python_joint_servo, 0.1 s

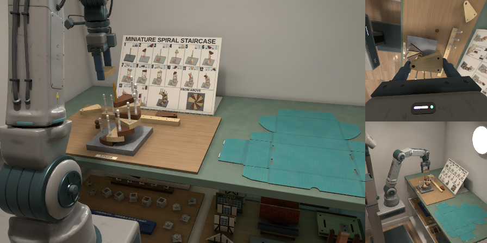R joints 1 15 16 94 -4 72 93, 527 96 234, 0 0 -100, 98 20 0, 81. Torso joints 471. Camera -319 -363 511, 87 22 -44, 23 -97 -3
arm.servo_j([0.023, 0.262, 0.277, 1.632, -0.072, 1.258, 1.631])
arm.gripper.move(0.081)
torso.move(0.471)

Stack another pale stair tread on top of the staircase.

arm.servo_j([0.052, 0.261, 0.260, 1.637, -0.069, 1.253, 1.594])
arm.gripper.move(0.071)
